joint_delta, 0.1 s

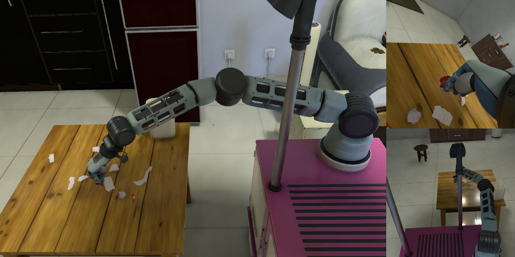R joints -78 76 62 49 -68 41 9, 92 858 672, 2 4 -100, -42 91 3, 0, tips 12 36 105, 17 42 105, 4 40 106, -11 38 102, -23 40 92. Camera -687 468 1517, 78 4 -62, 2 -100 -4

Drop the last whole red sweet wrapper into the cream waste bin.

R565467515579498498515500t502516494i500492497m500496498r500501500l499501500
